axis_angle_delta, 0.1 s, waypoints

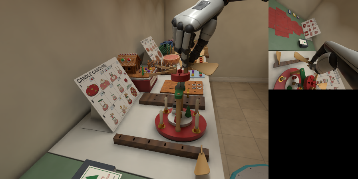R 597 -22 335, 16 -16 -97, 90 43 8, 0, tips 20 55 177, 24 75 178, 9 64 89, -14 61 79, -31 60 72. Base. Camera 767 499 485, 3 -91 -41, -100 1 -10

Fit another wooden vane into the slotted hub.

position: -1.7 -4.8 -0.3; rotation: 0.09 0.06 0.99 7.0; thumb: 0.2 1.5 -0.5; index: 0.2 -1.5 -0.6; middle: 0.0 -0.1 0.0; ring: 0.0 0.0 0.0; little: 0.1 -0.1 0.0
base: -0.1 0.0 0.0
